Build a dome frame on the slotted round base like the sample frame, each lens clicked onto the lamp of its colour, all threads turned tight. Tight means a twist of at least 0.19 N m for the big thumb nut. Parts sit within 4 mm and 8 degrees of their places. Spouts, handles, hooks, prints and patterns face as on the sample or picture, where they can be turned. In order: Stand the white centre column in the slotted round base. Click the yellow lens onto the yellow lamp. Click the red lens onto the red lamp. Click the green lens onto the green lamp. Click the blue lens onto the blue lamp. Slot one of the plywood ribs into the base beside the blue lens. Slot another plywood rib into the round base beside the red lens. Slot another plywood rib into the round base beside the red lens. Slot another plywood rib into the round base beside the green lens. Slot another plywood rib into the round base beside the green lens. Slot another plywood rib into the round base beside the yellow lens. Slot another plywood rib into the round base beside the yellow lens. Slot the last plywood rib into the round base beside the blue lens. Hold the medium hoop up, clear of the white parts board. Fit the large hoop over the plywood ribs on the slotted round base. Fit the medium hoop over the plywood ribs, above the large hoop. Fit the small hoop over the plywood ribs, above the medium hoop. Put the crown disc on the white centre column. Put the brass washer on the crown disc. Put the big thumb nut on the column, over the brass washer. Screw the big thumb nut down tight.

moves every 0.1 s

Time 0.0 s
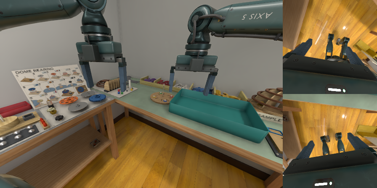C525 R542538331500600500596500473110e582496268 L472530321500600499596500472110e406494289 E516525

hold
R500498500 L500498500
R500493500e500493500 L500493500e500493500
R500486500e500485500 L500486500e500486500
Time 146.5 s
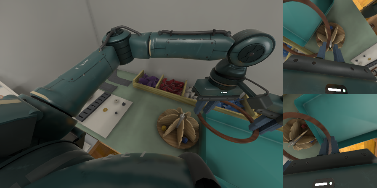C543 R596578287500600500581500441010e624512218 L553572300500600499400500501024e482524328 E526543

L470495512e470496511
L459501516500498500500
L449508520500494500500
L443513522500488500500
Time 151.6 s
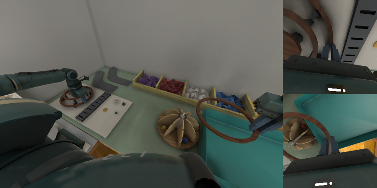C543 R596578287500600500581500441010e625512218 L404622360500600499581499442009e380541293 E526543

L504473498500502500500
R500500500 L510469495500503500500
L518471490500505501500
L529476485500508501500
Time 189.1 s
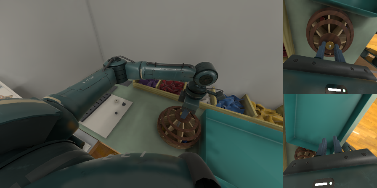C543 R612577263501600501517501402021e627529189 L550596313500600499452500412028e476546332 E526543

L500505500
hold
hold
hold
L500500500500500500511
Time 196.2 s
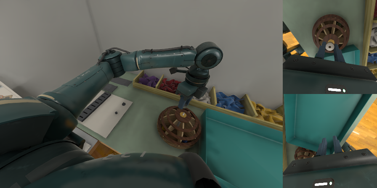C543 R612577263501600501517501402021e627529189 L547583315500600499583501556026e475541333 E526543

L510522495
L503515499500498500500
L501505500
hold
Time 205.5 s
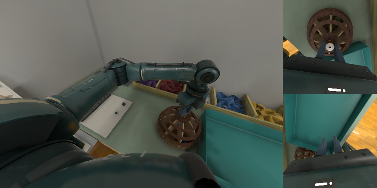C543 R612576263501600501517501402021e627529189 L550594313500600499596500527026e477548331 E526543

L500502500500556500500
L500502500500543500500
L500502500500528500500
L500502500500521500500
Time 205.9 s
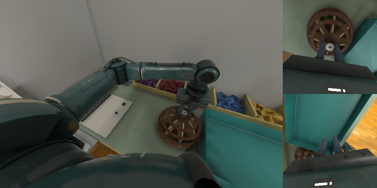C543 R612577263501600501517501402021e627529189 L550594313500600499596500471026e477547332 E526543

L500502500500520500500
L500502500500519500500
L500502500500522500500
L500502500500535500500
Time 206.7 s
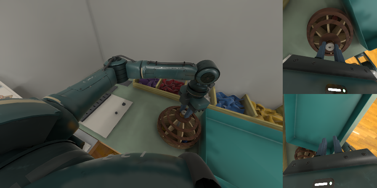C543 R612577263501600501517501402021e627529189 L550594313500600499512499401026e477546332 E526543

L500502500500559500500
L500502500500559500500
L500502500500556500500e497498501
L500502500500543500500
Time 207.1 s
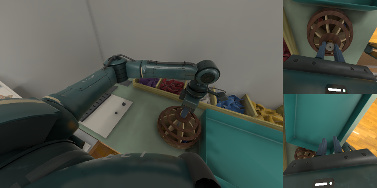C543 R612577263501600501517501402021e627529189 L550594313500600499435499424026e477545332 E526543

L500502500500528500500
L500502500500521500500
L500502500500520500500
L500502500500519500500
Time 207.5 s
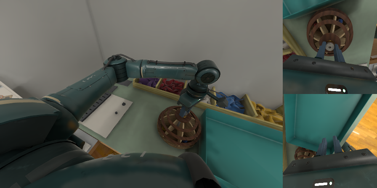C543 R612576263501600501517501402021e627529189 L550594313500600499414499449026e477545332 E526543

L500502500500522500500
L500502500500535500500e500497500
L500502500500550500500
L500502500500557500500
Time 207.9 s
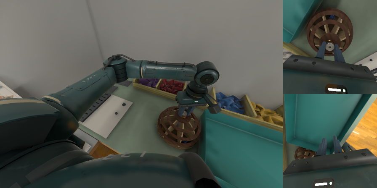C543 R612577263501600501517501402021e627529189 L550595313500600499400500505026e477545332 E526543

L500502500500558500500
L500502500500559500500
L500502500500559500500
L500502500500559500500e498496501
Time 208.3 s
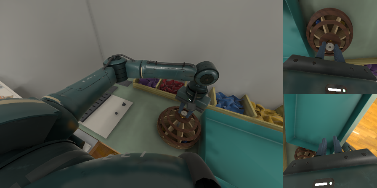C543 R612577263501600501517501402021e627529189 L550595313500600499439500579026e477545332 E526543

L500502500500555500500
L500502500500535500500
hold
L500502500500502500500
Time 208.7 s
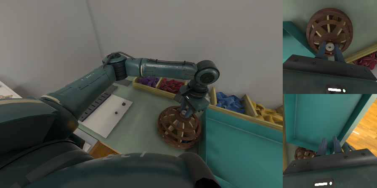C543 R612576263501600501517501402021e627529189 L550594313500600499476501597026e476543332 E526543

hold
hold
L500500500500500500500
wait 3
L500500500500500500510
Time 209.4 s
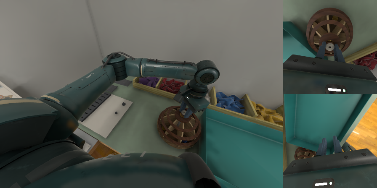C543 R612577263501600501517501402021e627529189 L550594313500600499477501597026e476543332 E526543

hold
hold
hold
L500500500500498500500
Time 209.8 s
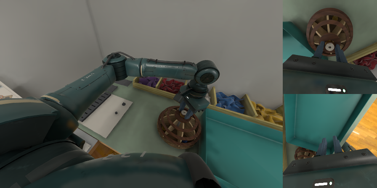C543 R612577263501600501517501402021e627529189 L550594313500600499477501597036e476543332 E526543

L500500500500480500500
L500500500500457500500
L500500500500444500500
L500500500500441500500e500500500
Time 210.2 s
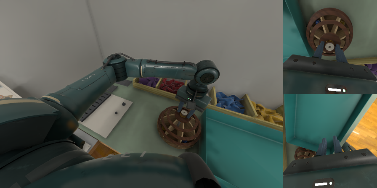C543 R612577263501600501517501402021e627529189 L550594313500600499424500565036e476544332 E526543

L500500500500441500500
L500500500500442500500
L500500500500442500500e500500500
L500500500500441500500
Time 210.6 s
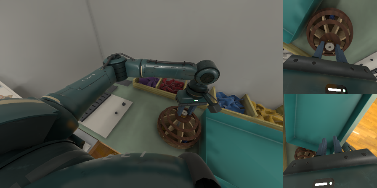C543 R612577263501600501517501402021e627529189 L550594313500600499401500485036e476544332 E526543

L500500500500441500500
L500500500499441500500
L500500500499441500500e500500500
L500500500500441500500
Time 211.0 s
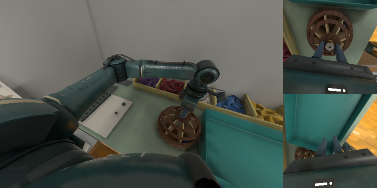C543 R612577263501600501517501402021e627529189 L550594313500600499448499415036e476545332 E526543

L500500500500441500500
L499500500500441500500
L500500500500441500500e500501500
L500500500500441500500
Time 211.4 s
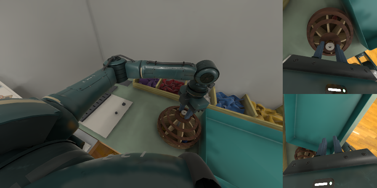C543 R612577263501600501517501402021e627529189 L550594313500600499532499405036e476545332 E526543

L500500500500441500500
L500500500500441500500
L500501500499442500500e500501500
L500500500499442500500
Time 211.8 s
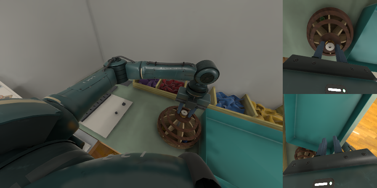C543 R612576263501600501517501402021e627529189 L550594313500600499593500462036e477546332 E526543

L500499500500441500500
L500500500500441500500
L500500500500441500500e499502500
L500500500500443500464
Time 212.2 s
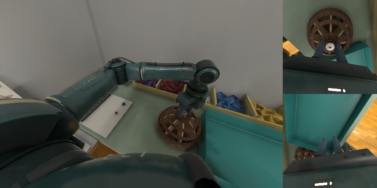C543 R612576263501600501517501402021e627529189 L550594313500600499589501546035e477548331 E526543

L500500500500461500500
L500501500500483500500
hold
hold
hold
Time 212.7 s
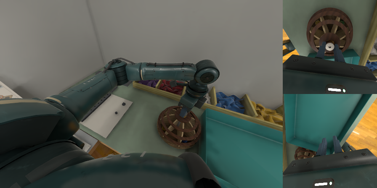C543 R612577263501600501517501402021e627529189 L550594313500600499574500567026e477548331 E526543

L500502500500525500500
L500503500500549500500
L500503500500558500500e499495501
L500503500500559500500
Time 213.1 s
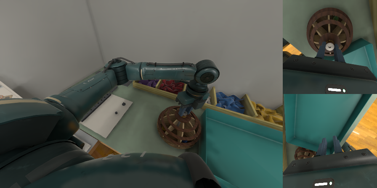C543 R612576263501600501517501402021e627529189 L550594313500600499598500518026e477547332 E526543

L500503500500560500500
L500503500500560500500
L500503500500560500500
L500503500500557500500e500498500
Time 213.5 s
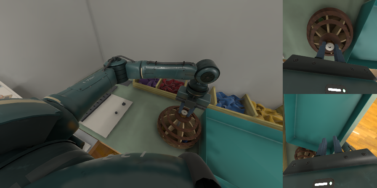C543 R612576263501600501517501402021e627529189 L550594313500600499577499437026e477546332 E526543

L500503500500544500500
L500503500500530500500
L500503500500522500500
L500503500500520500500
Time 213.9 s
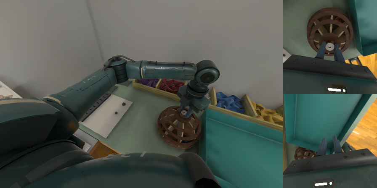C543 R612577263501600501517501402021e627529189 L550594313500600499537499407026e477546332 E526543

L500503500500520500500
L500503500500523500500
L500503500500537500500e498496501
L500503500500551499500
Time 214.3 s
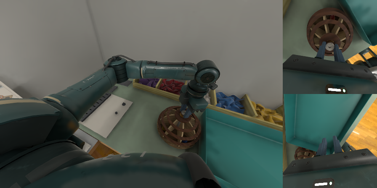C543 R612576263501600501517501402021e627529189 L550594313500600499500499400026e477545332 E526543

L500503500500558499500
L500503500500559500500
L500503500501560500500
L500503500501560500500
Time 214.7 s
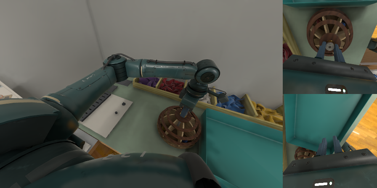C543 R612576263501600501517501402021e627529189 L550594313500600499425499434026e477544332 E526543

L500503500500560500500e500498500
L500503500500560500500
L500503500500560500500
L500503500500560500500
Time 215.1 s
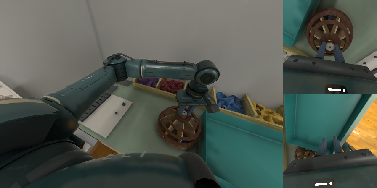C543 R612577263501600501517501402021e627529189 L550594313500600499401500515026e477544332 E526543

L500503500500560500500e500497500
L500503500500560500500
L500503500500560499500
L500503500500555499500
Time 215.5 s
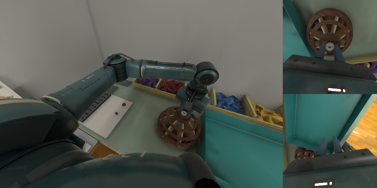C543 R612578263501600501517501402021e627530189 L550595313500600499448501585026e477544332 E526543

L500503500500536500500
L500503500500514500500
hold
hold
L500500500
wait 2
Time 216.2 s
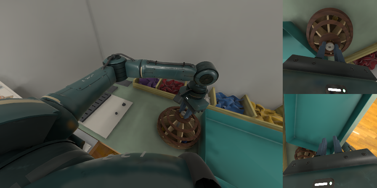C543 R612578263501600501517501402021e627530189 L550595313500600499476501597026e476544332 E526543

hold
L500500500500500500510
hold
hold
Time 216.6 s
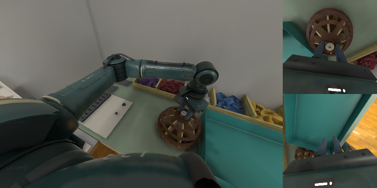C543 R612578263501600501517501402021e627530189 L550595313500600499476501597036e476544332 E526543

hold
L500500500500491500500
L500500500500469500500
L500500500500451500500
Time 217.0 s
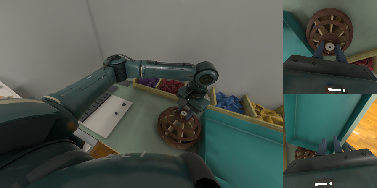C543 R612578263501600501517501402021e627530189 L550595313500600499449501586036e476545332 E526543

L500500500500443500500
L500501500500441500500e500501500
L500501500500441500500
L500500500500441500500
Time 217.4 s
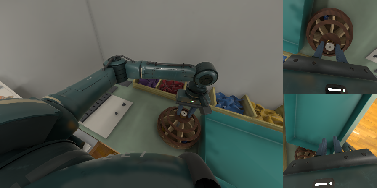C543 R612578263501600501517501402021e627530189 L550596313500600499401500517036e476546332 E526543

L500500500500441500500e500501500
L500500500500442500500
L500500500499442500500
L500500500499441500500
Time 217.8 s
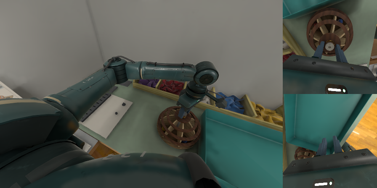C543 R612577263501600501517501402021e627529189 L550595313500600499423499437036e476546332 E526543

L500500500500441500500e499501500
L500500500500441500500
L500500500500441500500
L500501500500441500500
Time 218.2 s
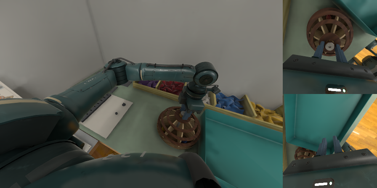C543 R612578263501600501517501402021e627530189 L550596313500600499499499400036e476548332 E526543

L500500500500441500500e500501500
L500500499499442500500
L500500500499442500500
L500500500500441500500
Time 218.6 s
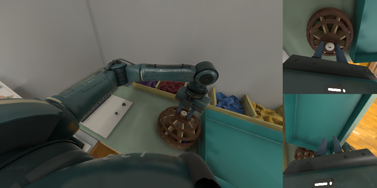C543 R612577263501600501517501402021e627530189 L550595313500600499575499434036e477549331 E526543

L500500500500441500500
L500500500500441500500e499501500
L500500500500441500500
L500500500500441500500
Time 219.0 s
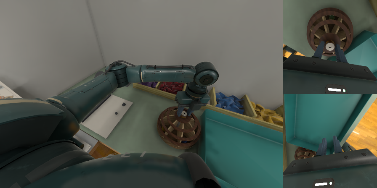C543 R612578263501600501517501402021e627529189 L550595313500600499599500515036e477551331 E526543

L500500500499442500500
L500500500500450500464
L500500500500472500500
hold
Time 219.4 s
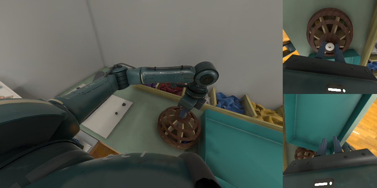C543 R612578263501600501517501402021e627530189 L550595313500600499575501566027e477553330 E526543

hold
hold
hold
L500502500500524500500
L500504500500548500500e500495501
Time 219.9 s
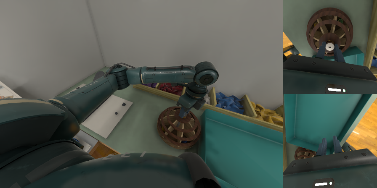C543 R612578263501600501517501402021e627530189 L550595313500600499588500547026e477553331 E526543

L500504500500558500500e498493502
L500504500500559500500
L500504500500559500500
L500504500500560500500
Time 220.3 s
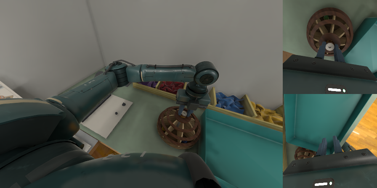C543 R612577263501600501517501402021e627530189 L550595313500600499593500464026e477550331 E526543

L500504500500560500500
L500504500500559500500
L500504500500559500500e499495501
L500504500500559500500e499494501
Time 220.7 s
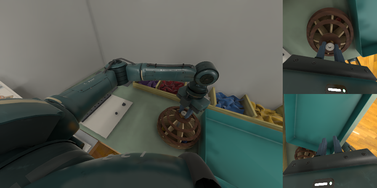C543 R612577263501600501517501402021e627530189 L550595313500600499533499406026e477549331 E526543

L500504500500559500500
L500504500500560500500
L500504500500560500500
L500504499500559500500
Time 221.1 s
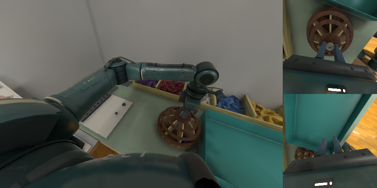C543 R612577263501600501517501402021e627530189 L550595313500600499450499414026e477547332 E526543

L500504499500559500500e498496501
L500504499500559500500
L500504499500560500500
L500504500500560499500
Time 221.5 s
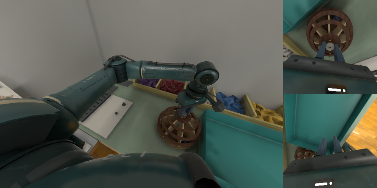C543 R612577263501600501517501402021e627529189 L550595313500600499402499482026e477545332 E526543

L500504499500560500500
L500504499500559500500
L500504499500559500500e500497500
L500504499500559500500e498495501
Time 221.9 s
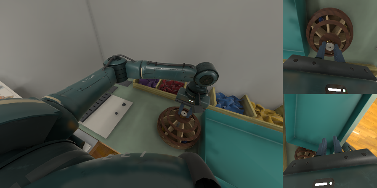C543 R612578263501600501517501402021e627530189 L550596313500600499422500563026e477546332 E526543

L500504500500559500500
L500504500500556500500
L500504499500536500500
L500504499500514500500
